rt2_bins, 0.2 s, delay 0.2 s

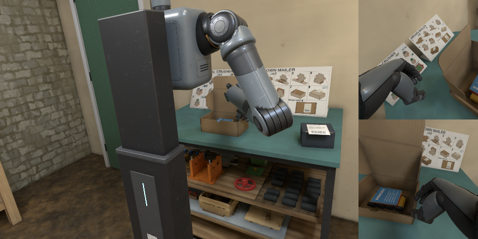R 444 -125 99, 6 44 -90, 96 -26 -7, 23, tips 17 28 123, 25 66 124, 6 68 125, -14 68 121. L 583 157 264, 1 -12 -99, -92 39 -6, 26, tips 17 -26 123, 25 -68 124, 6 -68 125, -15 -69 121. Base. Camera -665 -506 482, 79 53 -30, 53 -84 -10

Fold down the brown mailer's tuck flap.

0 128 128 128 128 128 128 186 128 128 128 128 128 128 128 129 128 128 128 128 120 93 145 133 120 151 186 128 128 128 128 128 128 128 128 128 128 128 128 128 128 128
